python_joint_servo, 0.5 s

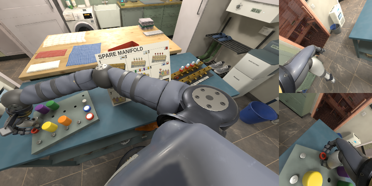R joints 82 -9 -91 56 81 -49 3, 570 218 46, 0 0 -100, 45 89 0, 31, tips 15 24 124, 23 70 125, 6 70 125, -10 40 66, -21 39 60. L joints 58 134 -55 123 97 -54 30, 297 558 239, 0 0 -100, -88 -48 0, 96, tips 15 12 123, 21 -106 124, 4 -106 125, -12 -107 122, -28 -104 102. Torso joints 674. Base. Head -45 52. Camera 103 -53 518, 43 -43 -79, -71 -70 0
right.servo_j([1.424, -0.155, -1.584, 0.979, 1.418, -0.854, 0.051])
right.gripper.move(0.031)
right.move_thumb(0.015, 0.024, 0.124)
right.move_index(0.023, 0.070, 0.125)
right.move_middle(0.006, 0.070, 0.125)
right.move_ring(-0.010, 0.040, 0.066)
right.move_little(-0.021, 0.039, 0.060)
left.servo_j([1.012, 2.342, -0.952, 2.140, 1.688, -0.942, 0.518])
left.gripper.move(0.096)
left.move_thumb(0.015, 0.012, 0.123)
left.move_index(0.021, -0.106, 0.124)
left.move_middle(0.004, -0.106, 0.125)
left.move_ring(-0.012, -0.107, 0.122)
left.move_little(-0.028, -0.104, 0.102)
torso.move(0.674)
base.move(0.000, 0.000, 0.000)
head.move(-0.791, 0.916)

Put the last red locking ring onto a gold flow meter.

right.servo_j([1.417, -0.157, -1.587, 0.974, 1.414, -0.847, 0.047])
right.gripper.move(0.008)
right.move_thumb(0.015, 0.030, 0.124)
right.move_index(0.023, 0.064, 0.125)
right.move_middle(0.006, 0.064, 0.125)
right.move_ring(-0.010, 0.040, 0.065)
right.move_little(-0.021, 0.039, 0.059)
